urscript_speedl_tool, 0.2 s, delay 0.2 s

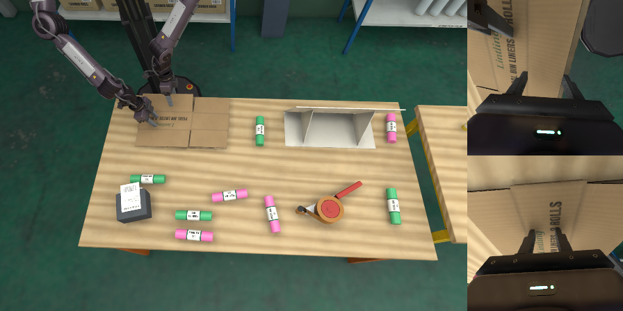R -388 1128 691, 32 95 -1, 2 0 100, 40. L -308 1100 801, 4 98 -20, 3 20 98, 71. Base. Camera 1153, -1 91 41, 100 1 0

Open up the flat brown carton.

speedl(in_tool([0.000, 0.000, 0.000, 0.00, 0.00, 0.00]), a=5) # right
rq_move(161) # right
speedl(in_tool([-0.003, -0.038, -0.041, 0.00, 0.00, 0.00]), a=5) # left
rq_move(93) # left
set_base([0.000, 0.000, 0.00])
